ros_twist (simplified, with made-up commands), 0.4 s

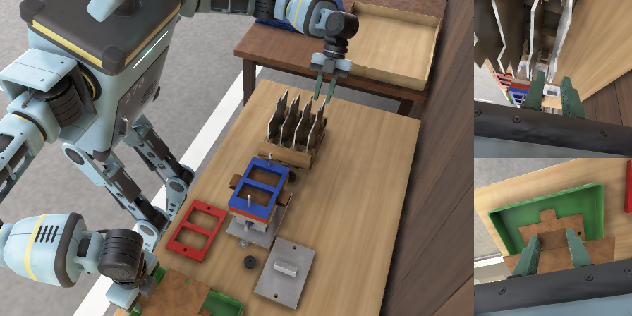R 379 -502 143, -2 0 -100, 3 100 0, 39. L 577 208 199, 0 -53 -85, 100 -1 0, 24. Base. Camera 714 -720 1005, -27 59 -77, 92 39 -2

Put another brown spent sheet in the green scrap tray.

right_twist: {linear: {x: -0.006, y: -0.027, z: -0.234}, angular: {x: 0.00, y: 0.00, z: 0.00}}
right_gripper: {position: 0.031}
left_twist: {linear: {x: 0.000, y: 0.000, z: 0.000}, angular: {x: 0.00, y: 0.00, z: 0.00}}
left_gripper: {position: 0.024}
cmd_vel: {linear: {x: 0.000, y: 0.000}, angular: {z: 0.000}}
